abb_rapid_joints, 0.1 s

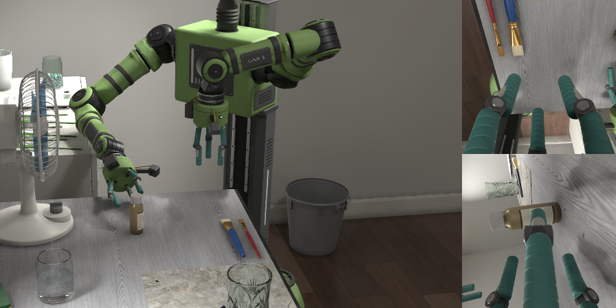R joints 49 31 -75 94 -153 10 -91, 569 63 49, 56 79 -24, 29 -46 -84, 62. L joints -48 137 49 99 118 -77 -70, 479 234 182, 0 0 -100, 93 -38 0, 46. Torso joints 611. Camera 1935 1196 895, -79 -49 -37, -54 84 4
T_ROB_R: MoveAbsJ [49.1,31.0,-74.8,93.8,-152.7,9.9,-91.4], vmax, fine, tool0;
T_ROB_R: g_MoveTo 61.9;
T_ROB_L: MoveAbsJ [-48.3,137.5,48.9,99.4,118.1,-76.6,-69.6], vmax, fine, tool0;
T_ROB_L: g_MoveTo 46.1;
Set_torso [610.8];

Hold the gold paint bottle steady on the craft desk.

T_ROB_R: MoveAbsJ [50.5,25.2,-75.0,86.7,-147.1,9.2,-97.5], vmax, fine, tool0;
T_ROB_L: MoveAbsJ [-50.3,138.1,51.0,99.8,117.1,-76.4,-80.3], vmax, fine, tool0;
Set_torso [612.5];
